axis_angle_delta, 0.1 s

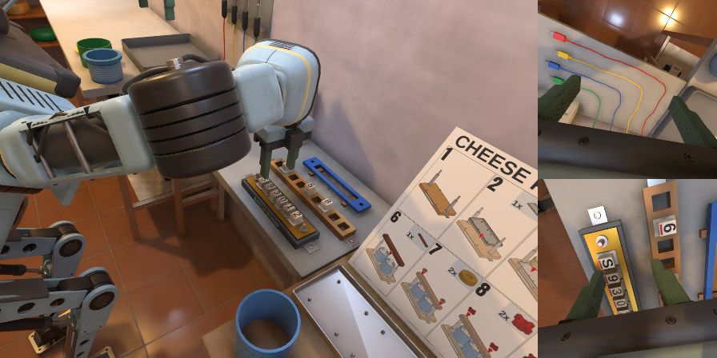R 505 -406 71, 0 1 -100, 98 -20 -1, 58. L 497 33 289, 0 0 -100, 0 100 0, 110. Base. Camera 71 -757 506, 58 50 -64, 71 -70 10

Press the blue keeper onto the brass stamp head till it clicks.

right position: 4.9 -2.5 0.1; rotation: -0.61 0.79 0.08 0.1
left position: 0.1 0.0 -0.1; rotation: 0.16 0.99 0.00 0.1
base: 0.0 0.0 0.0
